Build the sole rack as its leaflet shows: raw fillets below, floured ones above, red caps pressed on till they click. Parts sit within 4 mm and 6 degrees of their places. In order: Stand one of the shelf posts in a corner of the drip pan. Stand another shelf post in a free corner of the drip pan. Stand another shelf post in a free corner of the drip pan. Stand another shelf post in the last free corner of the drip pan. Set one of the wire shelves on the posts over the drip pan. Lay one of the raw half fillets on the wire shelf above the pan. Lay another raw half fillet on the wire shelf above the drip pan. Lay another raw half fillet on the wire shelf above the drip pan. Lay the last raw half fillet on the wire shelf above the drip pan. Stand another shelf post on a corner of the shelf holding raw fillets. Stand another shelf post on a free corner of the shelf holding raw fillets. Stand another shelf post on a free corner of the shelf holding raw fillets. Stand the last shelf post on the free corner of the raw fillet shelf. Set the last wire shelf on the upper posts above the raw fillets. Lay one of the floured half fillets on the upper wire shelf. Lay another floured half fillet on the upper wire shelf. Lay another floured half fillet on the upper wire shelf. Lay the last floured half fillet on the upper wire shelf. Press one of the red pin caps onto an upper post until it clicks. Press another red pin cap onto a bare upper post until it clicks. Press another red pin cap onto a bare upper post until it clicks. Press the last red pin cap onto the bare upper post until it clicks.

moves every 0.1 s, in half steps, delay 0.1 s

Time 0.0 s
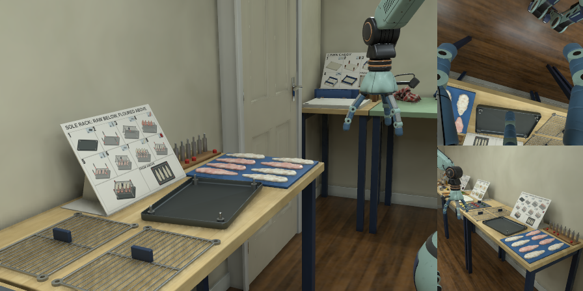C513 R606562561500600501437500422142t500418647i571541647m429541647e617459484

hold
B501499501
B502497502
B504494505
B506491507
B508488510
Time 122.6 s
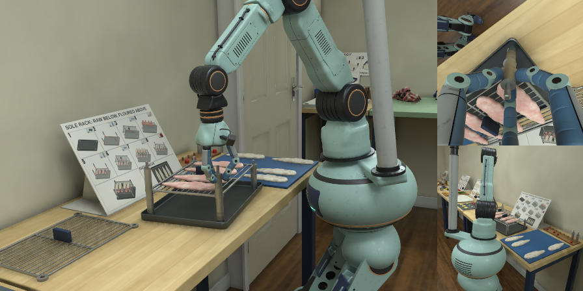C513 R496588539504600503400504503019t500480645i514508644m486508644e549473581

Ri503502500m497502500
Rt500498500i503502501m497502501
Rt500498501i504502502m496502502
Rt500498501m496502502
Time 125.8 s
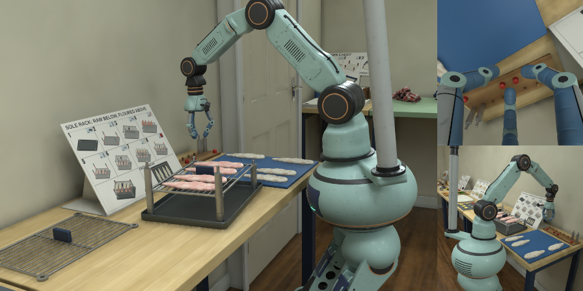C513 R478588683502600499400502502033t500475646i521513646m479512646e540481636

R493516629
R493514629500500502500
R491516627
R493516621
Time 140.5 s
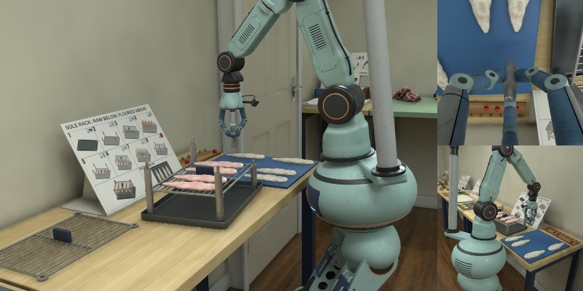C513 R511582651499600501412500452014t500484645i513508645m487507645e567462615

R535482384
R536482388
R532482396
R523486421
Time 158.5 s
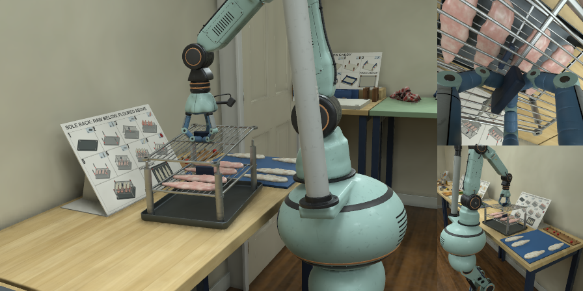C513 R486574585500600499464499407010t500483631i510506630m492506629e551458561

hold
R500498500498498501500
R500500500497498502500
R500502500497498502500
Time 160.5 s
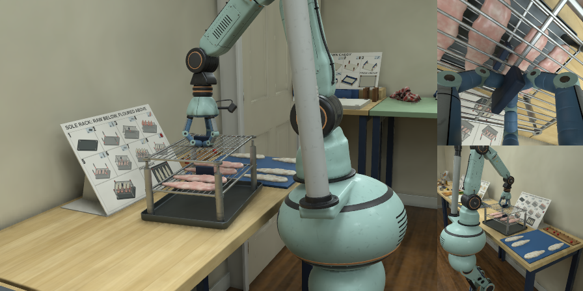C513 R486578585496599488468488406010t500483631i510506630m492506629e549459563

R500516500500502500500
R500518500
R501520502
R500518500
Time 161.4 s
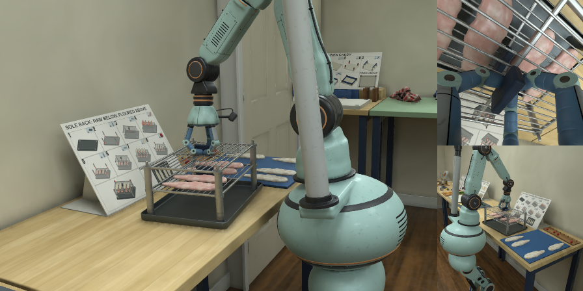C513 R486584585496599488467487406010t500483631i510506630m492506629e544460565

Rt500500501i499500500m500499500
Rt500498500i502501500m498501500
Rt500496500i504502500m496502500
Rt500490500i512505501m488506501
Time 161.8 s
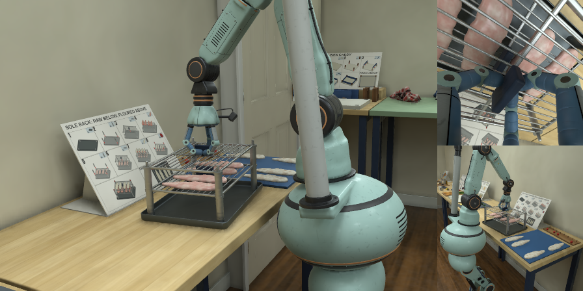C513 R486584585496599488467488406013t500481632i510508630m491507630e544460565

Rt500487502i515507502m483508502
Rt500493501i511505502m488505503
Rt500498501
hold
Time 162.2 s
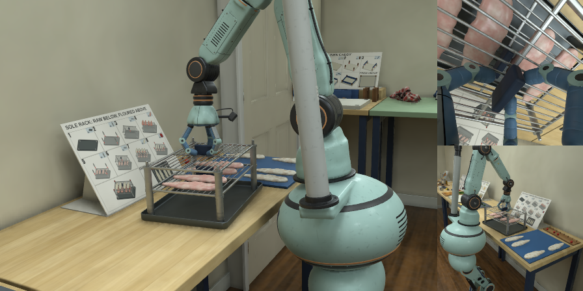C513 R486584585496599488467488406039t500471633i523514632m477514632e544460565

hold
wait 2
R502494499
R502484499
R500466500t500501499
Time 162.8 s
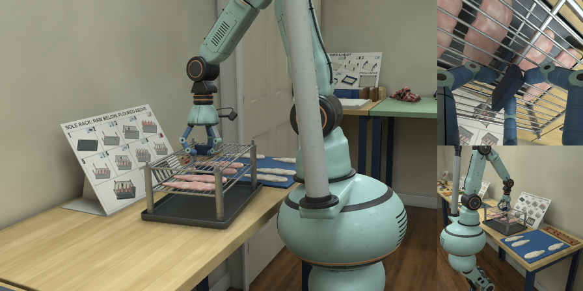C513 R486583584496599488467488406040t500471633i524514632m476514632e545460565

R498448501
R504444524499506498500t500495503i510506509m489506509
R510450565499518496500t500489511i510506512m489506512
R512464600500530493500t500487512i510506510m489506510
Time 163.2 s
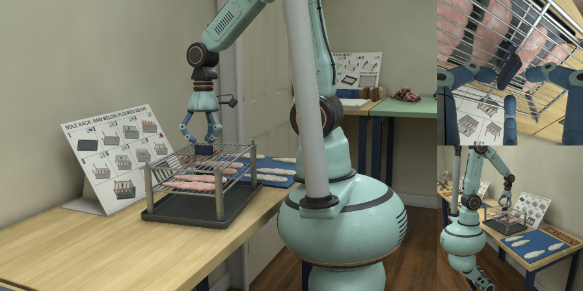C513 R486572588496599488464488408048t500470634i529517637m471516637e551459562

R513486616501534490500i506503506m494503506
R515504623501536490500t500496503
R517512626503538491500t500498501m499501501
R520518624503538491500t500499500
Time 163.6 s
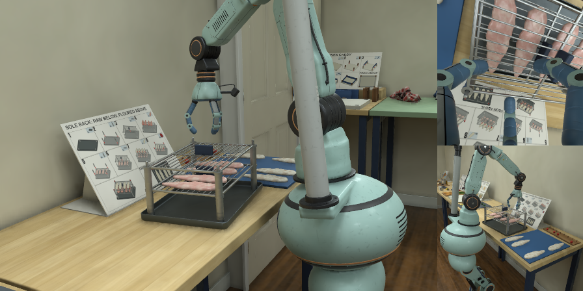C513 R490570614499599488441490420069t500459646i537521645m463521646e545460568

R523524621505540489500t500498500
R537532613504546488500t500499500
R554544599506554487500
R575556573507560486500
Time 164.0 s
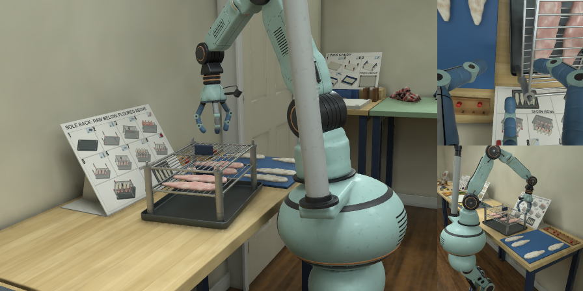C513 R497576639504599489418497443070t500457645i537521646m463522645e537466583

R592566537509562484500
R602570504510560486500
R602568480510556486500
R601566464508550487500
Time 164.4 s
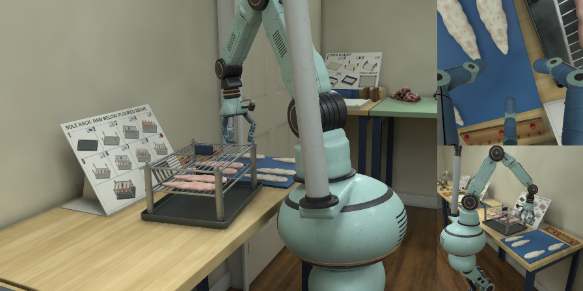C513 R517589645509599491401508485070t500457645i537521646m463522645e538469591

R599564451509546489500
R593558445509542489500
R585554441508540490500
R571544448504532492500
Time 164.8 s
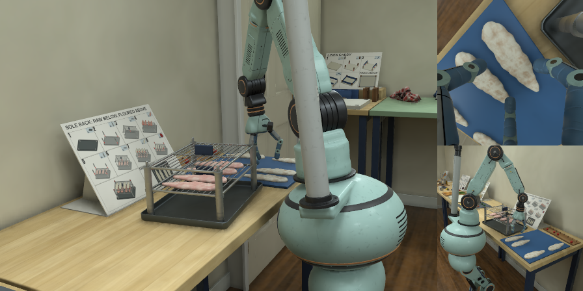C513 R538603635514599494403515519070t500457645i537521646m463522645e542468592

R551530461504520495500
R530518477502512496500
hold
hold
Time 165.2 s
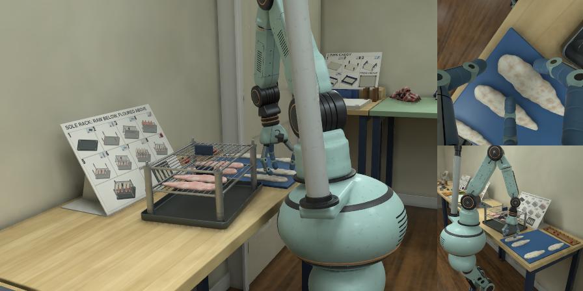C513 R548609627516599494407517534070t500457645i537521646m463522645e544468593

R500500500
hold
R500504500
R501514504
R502524506
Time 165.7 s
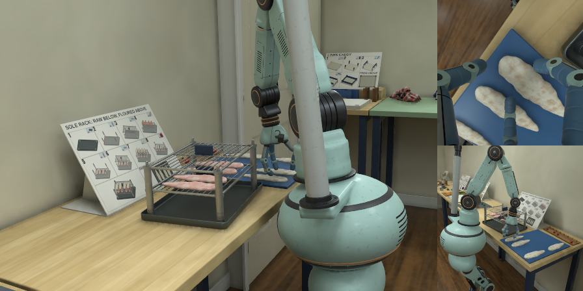C513 R548609627516598494407518534070t500457645i537521646m463522645e544468594

R501532504
R499532503
R500524500
R500514500t500507494i490494487m510494487
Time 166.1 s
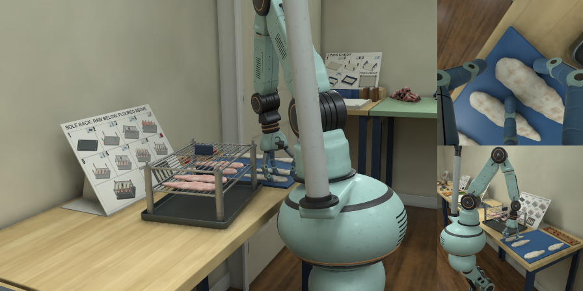C513 R548615628516598493407518534070t500457645i537521646m463522645e542472600

R502514499t500511489i489495487m511495488
R502512499t500511488i490495489m510495489
R500504500t500509492i501502502m499502501
R502502499t500505497
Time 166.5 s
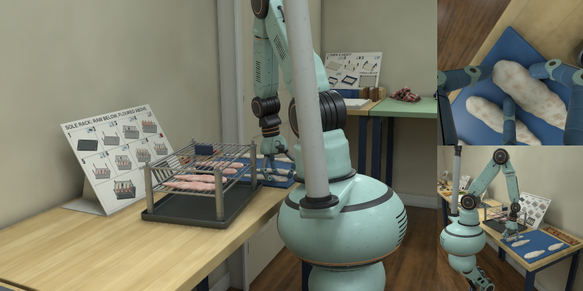C513 R548618628516598493407517534053t500467636i532516635m469516635e541474602

R502504499
R500506500t500503500m500501502
R500508500t500505500i501501502
R502510499t500505500
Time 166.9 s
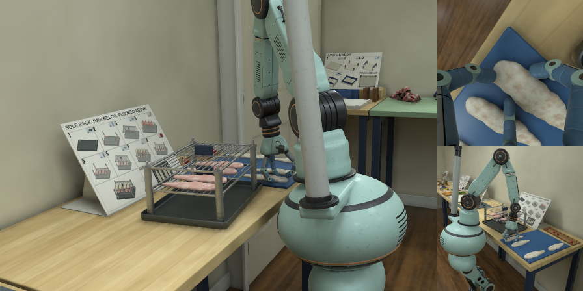C513 R548618628516599494407517534051t500473633i532517638m468517637e541474602

Rt500504500i501502502
Rt500504500
Rt500505499i496499499m504499499
Rt500506498i493498498m507498498
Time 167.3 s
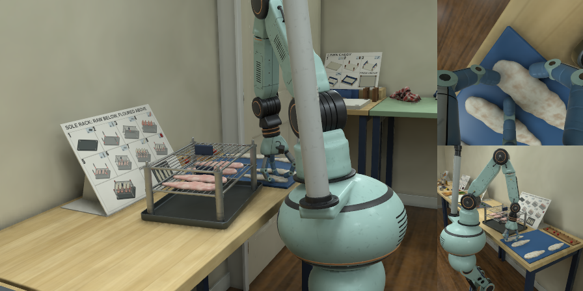C513 R548618628515599494407517534046t500478633i532517637m468517637e541474602

R502498499
R502478499i494498499
R501444497m506498499
R498406497t500501500i493498498m507498498
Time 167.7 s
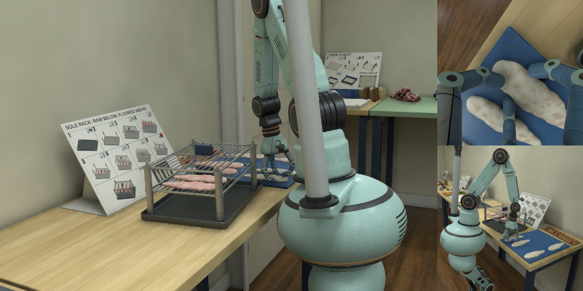C513 R548616628516599494407517534041t500484631i531516637m469516636e542473601

R492382491500498500500i492497498m508497498
R484374487500496500500t500502499i491497497m509497497
R470378477500496500500
R457386464499494498500
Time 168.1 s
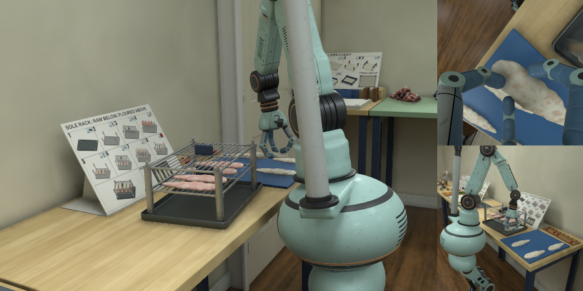C513 R546593627516599495407517532039t500485630i531515637m470515637e548462578

R438410450497492499500
R418440435498490501500
R404466425498490501500
R400486418497490499500
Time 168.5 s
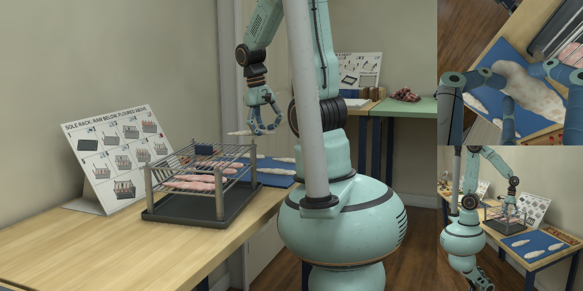C513 R533573616517598496405517527038t500486629i531515637m470514637e555458557

R398500419498490501500
R401508420497492502500
R416510431497494502500
R439508452497496502500
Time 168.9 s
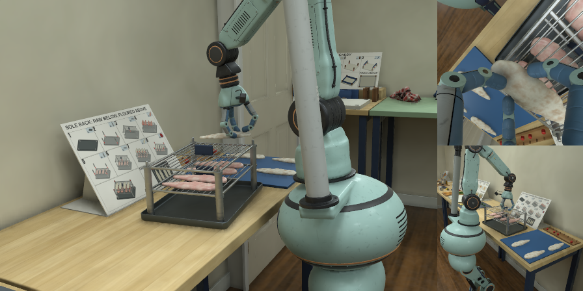C513 R512572598518598497404518520038t500486629i531515637m470514637e557458558

R464506471
R484504487
R496500498499500503500
R500500500
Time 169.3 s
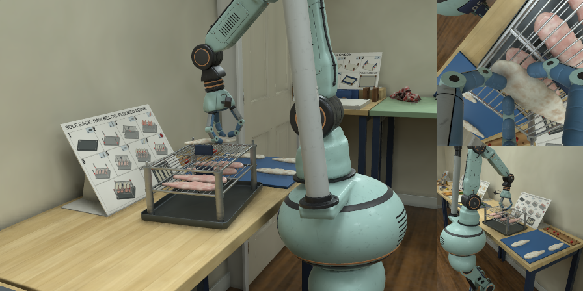C513 R503574591518598497403518518038t500486629i531515637m470514637e553458561

hold
R498510501502500506500
R499528506504500514500
R500538507504502514500
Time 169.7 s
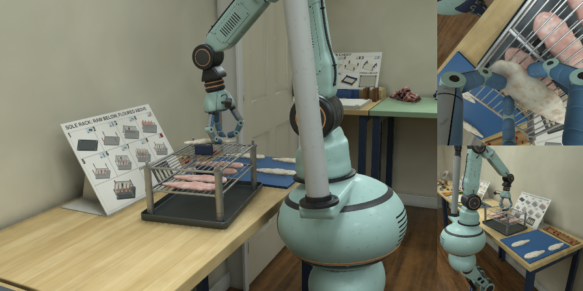C513 R503574591516599497403516518038t500486629i531515637m470514637e554458560

R501536504503502508500
R498524501t500498501i492499498m507499498
Rt500490507i496501501m503501501
R500500500t500480511i501504503m498504503
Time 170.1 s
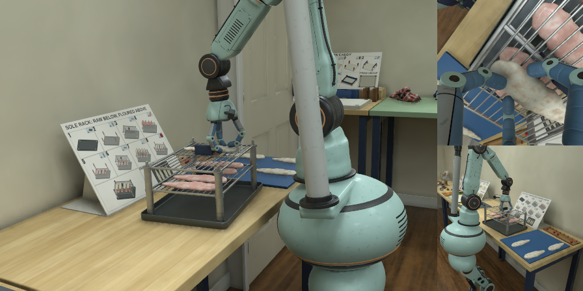C513 R503582592509600499402509520038t500486630i531514637m470514637e552458561

R500494500502500499500t500478511i503505504m496505504
R500492500t500477507i503506502m496505503
R500488500500500500500t500479505i502506502
R500488500t500492501i502505501
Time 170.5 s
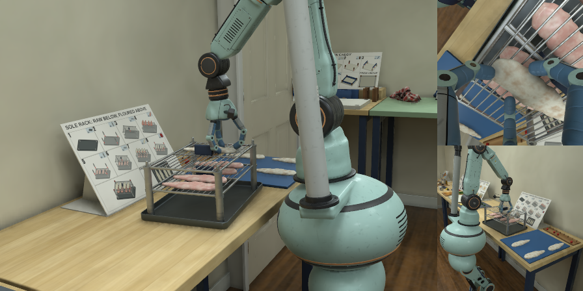C513 R502580592510600500402509519057t500465640i533517641m467519641e553458561

Rt500502500i501504501
Rt500506499
Rt500504499i500502500
hold
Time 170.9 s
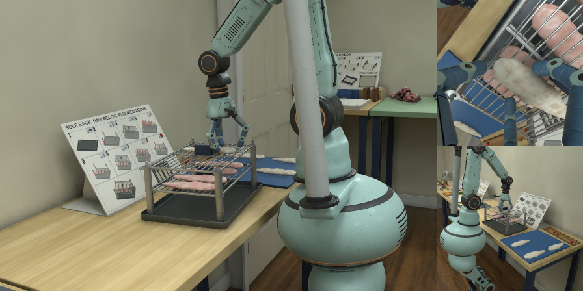C513 R503579592509600500402509519064t500460641i535520642m466520641e554458560

R500488500i499502499
R500470500
R511460519t500497503i502503503m498501503
R533458553499502498500i503500503
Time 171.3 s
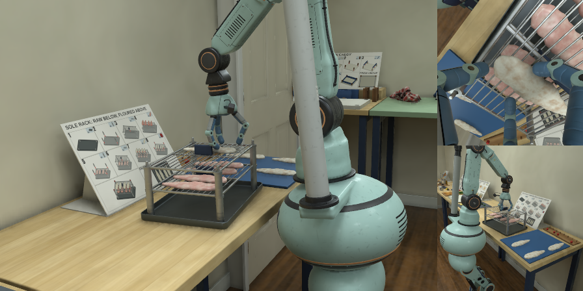C513 R503576592509600500402509519063t500461641i534522641m466520641e556458559

R552466581498504497500i502499503
R562478596498506497500
R567496597499506496500
R573510595
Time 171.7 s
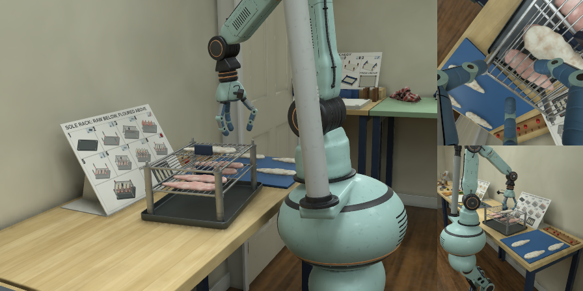C513 R512568608510599498403510522068t500458644i537522644m464521644e557458557

R576528589501504494500
R581546581499506496500
R578562570499506496500
R579572560501506494500
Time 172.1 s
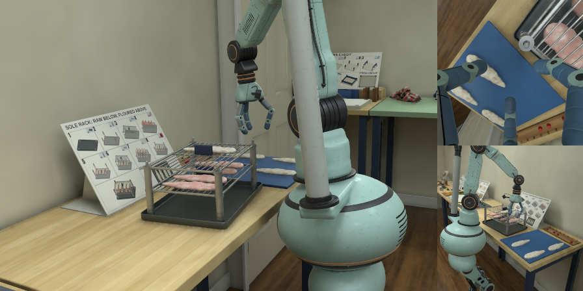C513 R529574627512599496404513525068t500458644i536521644m464521644e551459566

R579578553
R577584550502504496500
R570586544501506494500
R565588540
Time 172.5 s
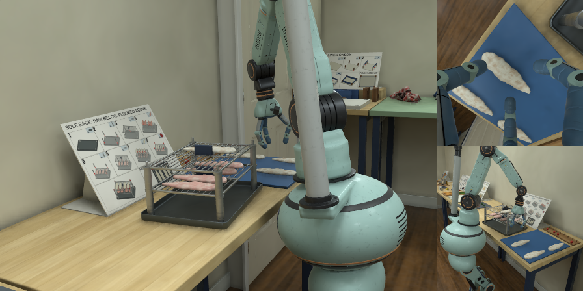C513 R546590639514599495405515529068t500458644i536521644m464521644e548464584

R550578532501504497500
R531560518
R514538507501502497500
hold
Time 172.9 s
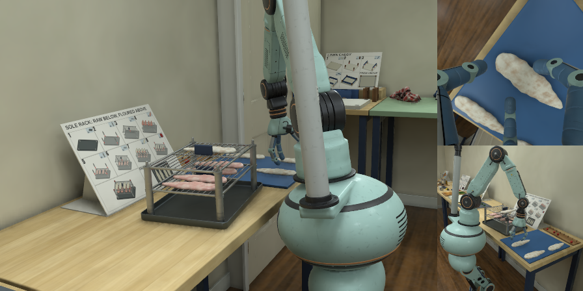C513 R557607646515599493407517531068t500458644i536521644m464521644e548472602

R500504500502500499500
hold
hold
R501510502
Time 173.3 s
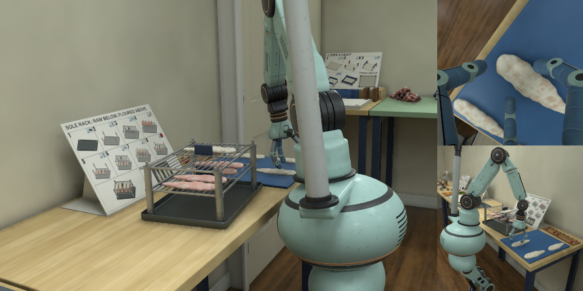C513 R557609646516598494407517532068t500458644i536521644m464521644e548473603

R502520503
R502528503
R501534502
R500528500
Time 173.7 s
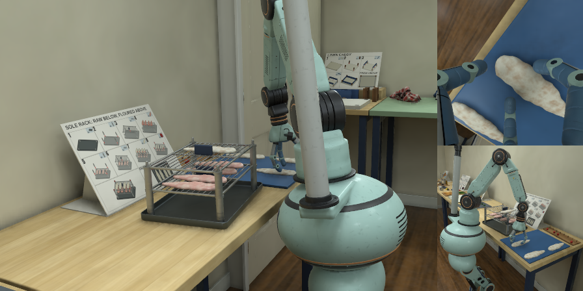C513 R558613647516598494407517532068t500458644i536521644m464521644e548475607

R500520500t500503497i495497493m505497493
R500512500t500509493i490494488m510494489
R502510499t500512489i489494489m511494490
R500506500t500511492i498499499m505497497
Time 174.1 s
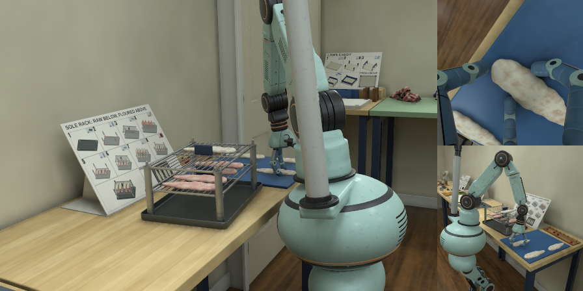C513 R558617647516598494407517532058t500462641i532518639m469518638e547478610

R500504500i501502503m499502502
R502504499
R502506499t500502499
Rt500503500
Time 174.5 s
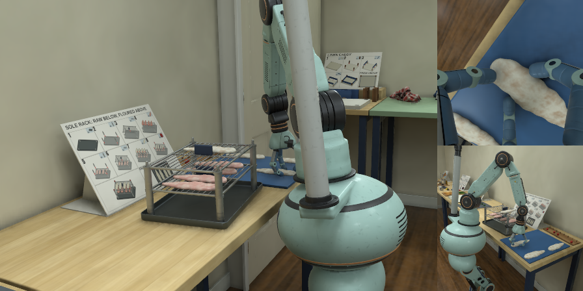C513 R558618647516599494407517532050t500472633i532517637m469516637e547478611

R503510501t500504500
Rt500493503i497500499m503500499
Rt500494502i493498498m506498498
hold
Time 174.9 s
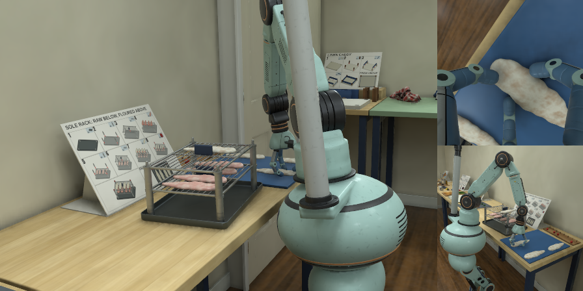C513 R558618647516599494407517532048t500475633i532517637m469516636e547478611

Rt500497502i493498499
R502504499
R502488499
R499464498
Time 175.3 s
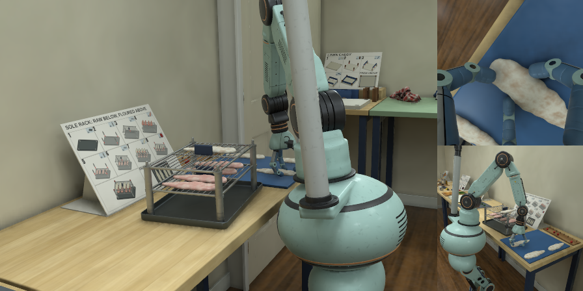C513 R558619647516599494407517532050t500471633i532516636m469515636e547478611

R486430493i493498498m506499498
R468406485500498500500t500501500i492498498m507498498
R449398478500496500500t500502499i491497497m508498497
R437400475500496500500m509497497
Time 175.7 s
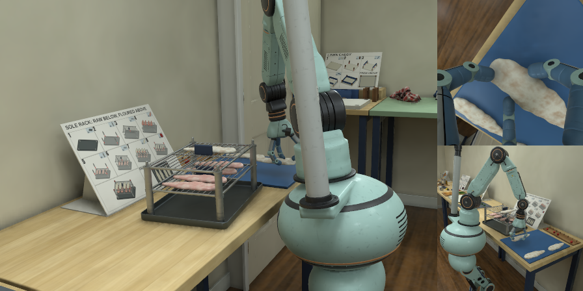C513 R555605645516599494407517531050t500470635i531516637m469515636e547470599

R427404470500496500500
R422412463498496501500t500501500i491498497
R417422452497496499500
R413436442497494499500
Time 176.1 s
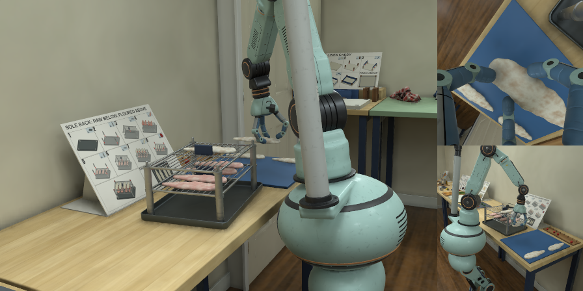C513 R540584639517598496406517529048t500472634i531515637m470514636e547462580

R412454429498494501500
R415470420498496501500
R421484414497496502500
R427494416497496502500
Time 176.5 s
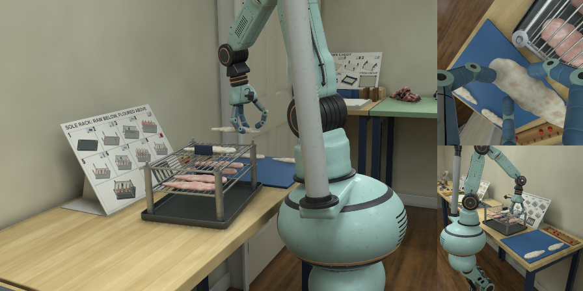C513 R521573624518598497405518525048t500472634i531515637m470514636e549459567

R444500434498496501500
R464504457
R483504478
hold
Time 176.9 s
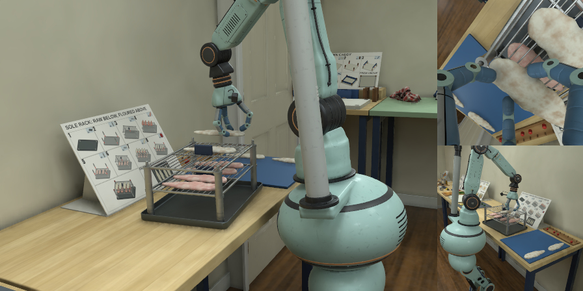C513 R509573609518598497404518522048t500472634i531515637m470514636e550459564

hold
hold
R500518500498502501500
R500536500
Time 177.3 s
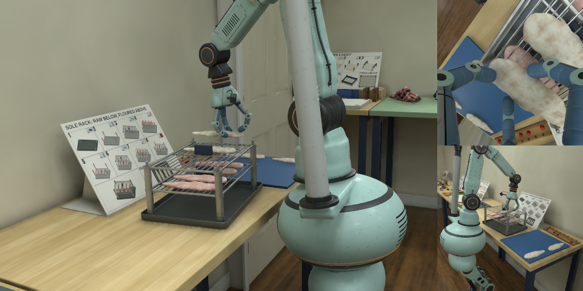C513 R508573608517598496404518522048t500472634i531515637m470514636e550459564

R500540500500502500500
R500532500t500500499
R500516500t500498502i493500499m506500500
R501502502t500494505i499503502m501503503
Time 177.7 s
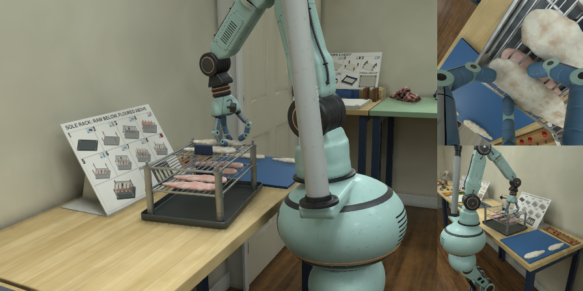C513 R508581608517598495404518523048t500472634i531515637m470514636e546460567

R501496502t500490507i502505504m497505505
R501492502t500491505i503504503m496505503
R501486502t500495502m496504503
R500484500t500497501m498502501
